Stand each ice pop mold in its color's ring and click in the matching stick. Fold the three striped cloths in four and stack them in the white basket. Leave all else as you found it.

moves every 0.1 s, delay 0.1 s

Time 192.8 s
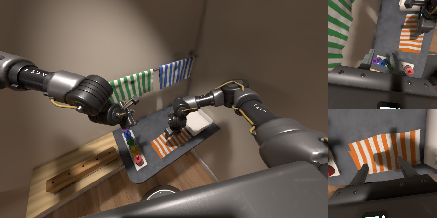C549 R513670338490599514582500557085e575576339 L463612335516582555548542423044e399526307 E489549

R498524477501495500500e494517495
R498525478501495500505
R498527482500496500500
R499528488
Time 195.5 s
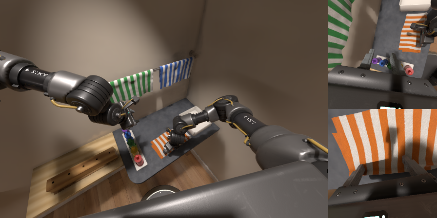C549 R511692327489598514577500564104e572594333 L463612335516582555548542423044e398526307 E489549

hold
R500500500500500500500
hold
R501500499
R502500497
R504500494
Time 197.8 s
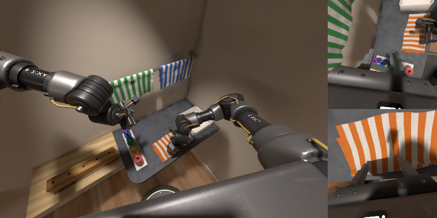C549 R516687326489598513578500562074e577591333 L463612335516582555548542423044e399526307 E489549

R506500520500503500500
R507500519500503500493
R505504515500503500500
R504508511
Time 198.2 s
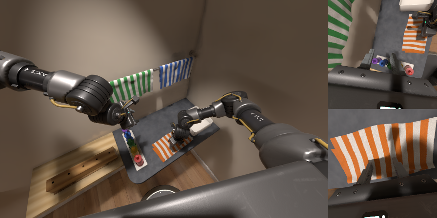C549 R518687333490599513581501559054e580588334 L463612335516582555548542423044e399526307 E489549

R502510506
R501509502
hold
hold
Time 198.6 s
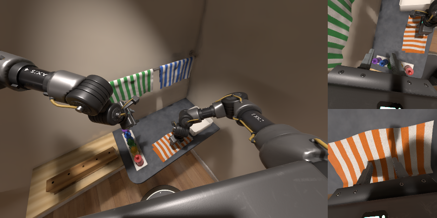C549 R519690336490599514582501558054e580590333 L463612335516582555548542423044e398526307 E489549

hold
R500500500500501500500
R500501500
R500503500
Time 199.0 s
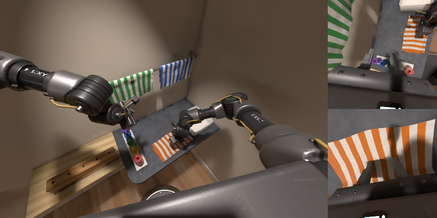C549 R519691336490599514582500557054e580590333 L463612335516582555548542423044e398526307 E489549

R500503500
R500503500
R500503500
R500504500
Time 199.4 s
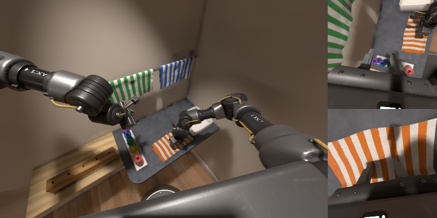C549 R520692336490599514582500557054e580591332 L463612335516582555548542423044e398526307 E489549

R500503500
R500504500
hold
R500503500
hold
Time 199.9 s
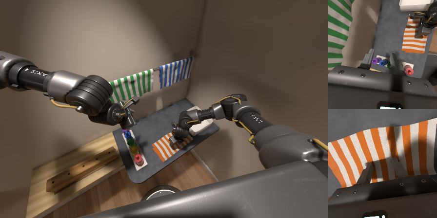C549 R519692337490599514582500557054e580591333 L463612335516582555548542423044e399526307 E489549

hold
R500503500500500500494
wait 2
R500503500500500500497
hold
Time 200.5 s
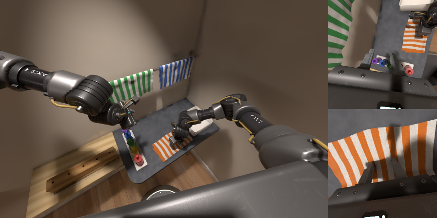C549 R519692337490599514582500557048e580591333 L463612335516582555548542423044e399526307 E489549

hold
R500503500500500500496
hold
R500502500500500500497
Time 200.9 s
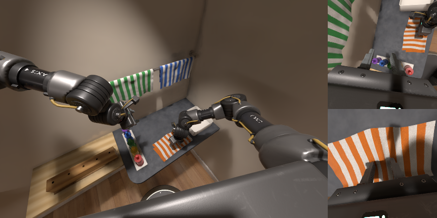C549 R519692337490599514582500557041e579591333 L463612335516582555548542423044e399526307 E489549

hold
R501503500500500500495
hold
hold
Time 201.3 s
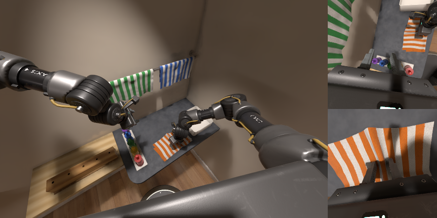C549 R519692337490599514582500557034e579591332 L463612335516582555548542423044e399526307 E489549

hold
R501503499500500500493
hold
hold
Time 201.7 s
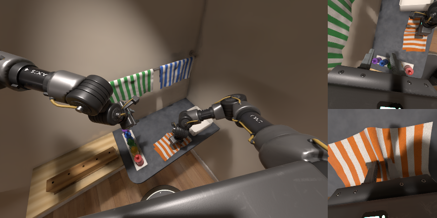C549 R519692337490599514582500557027e580591332 L463612335516582555548542423044e399526307 E489549

hold
R500503499500500500493
hold
hold
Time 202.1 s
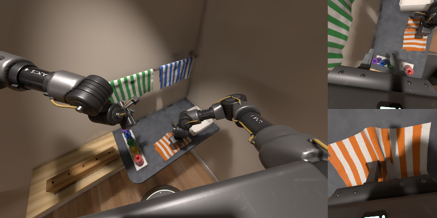C549 R519692337490598514582500557020e580591332 L463612335516582555548542423044e399526307 E489549

R501503500
R501503500500500500493
hold
hold
hold
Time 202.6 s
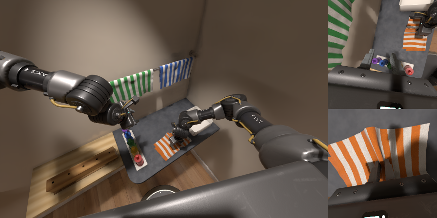C549 R519692337490598514582500557014e580591332 L463612335516582555548542423044e399526307 E489549

R501503500500500500495
hold
R500504499500500500497
hold
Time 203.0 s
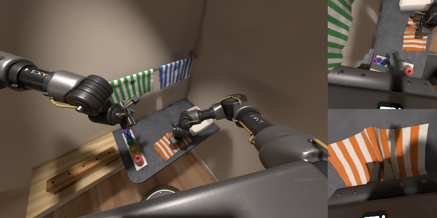C549 R519692337490598514582500557008e580591332 L463612335516582555548542423044e399526307 E489549

R501503500
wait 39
R501504499
hold
R501503500
hold
hold
hold
hold
hold
hold
hold
hold
R501504499
hold
hold
R500497501
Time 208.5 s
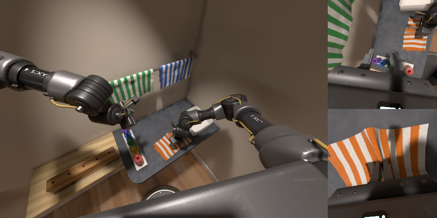C549 R519692337490598515582500557008e580592332 L463612335516582555548542423044e399526307 E489549

R500494501
R499488502499500499500
R499483502
R498479503
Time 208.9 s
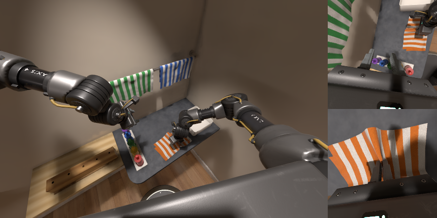C549 R519690337490599514582500557006e580590333 L463612335516582555548542423044e398526307 E489549

R499479502
R499479503
R498480504
R498480505e498484506
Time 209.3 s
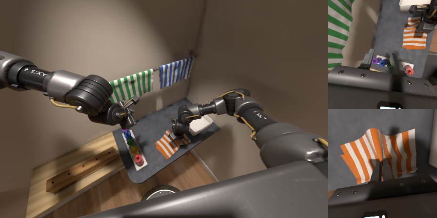C549 R519681338491599514582500557006e580585335 L463612335516582555548542423044e399526307 E489549

R498480506
R498480506
R498481506
R498480508
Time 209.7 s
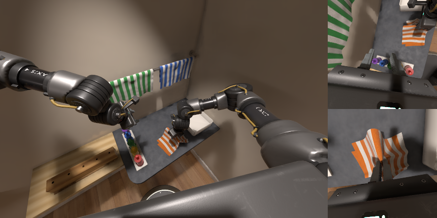C549 R518674340491599514582500557006e580579337 L463612335516582555548542423044e399526307 E489549

R498481509
R498481510
R498482509
R498481509
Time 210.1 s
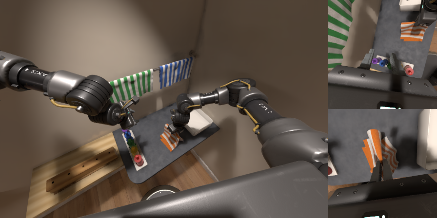C549 R517666344491599514582500557006e580574338 L463612335516582555548542423044e398526307 E489549

R498481509
R498481509
R498482509e498485503
R498485507e498485503
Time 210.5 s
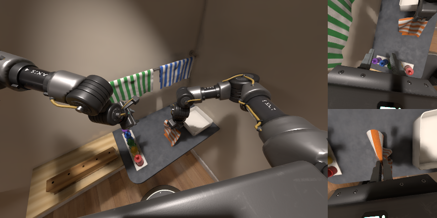C549 R516658347490599514582500557006e580569339 L463612335516582555548542423044e399526307 E489549

R499489505
R499494502
hold
R500500500
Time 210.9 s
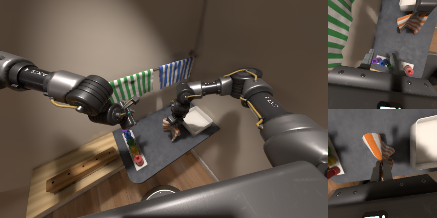C549 R516654349491599514582500557006e579565340 L463612335516582555548542423044e399526307 E489549

hold
hold
hold
hold
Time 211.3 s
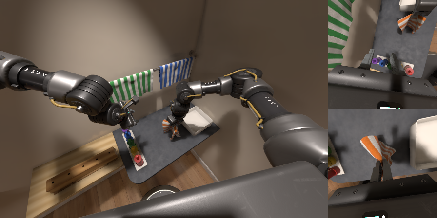C549 R516654350491599514582500557006e579565340 L463612335516582555548542423044e398526307 E489549

hold
hold
hold
hold
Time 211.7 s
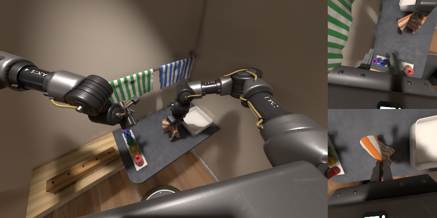C549 R516654350491599514582500557006e579565340 L463612335516582555548542423044e399526307 E489549

hold
hold
hold
hold
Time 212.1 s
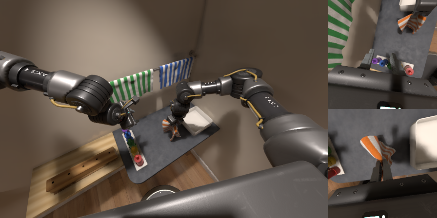C549 R516654350491599514582500557006e579565340 L463612335516582555548542423044e399526307 E489549

hold
hold
hold
hold
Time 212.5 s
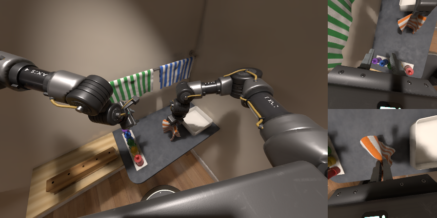C549 R516654350491599514582500557006e579565340 L463612335516582555548542423044e399526307 E489549

hold
hold
hold
hold
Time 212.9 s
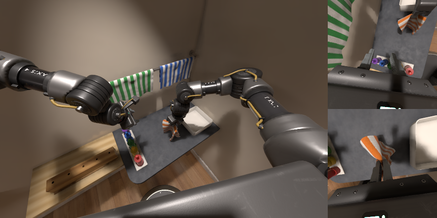C549 R516654350491599514582500557006e579565340 L463612335516582555548542423044e399526307 E489549

hold
hold
hold
hold
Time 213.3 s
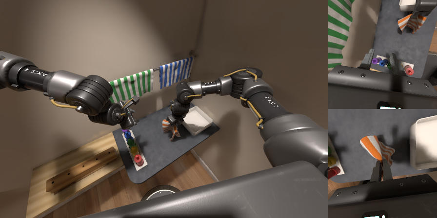C549 R516654350491599514582500557006e579565340 L463612335516582555548542423044e399526307 E489549

hold
hold
hold
hold
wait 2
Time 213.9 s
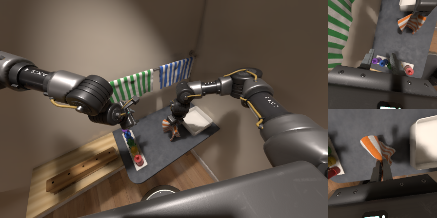C549 R516654350491599514582500557006e579565340 L463612335516582555548542423044e399526307 E489549

hold
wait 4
R505500503501500499500
R510500506
R516499510501500498500
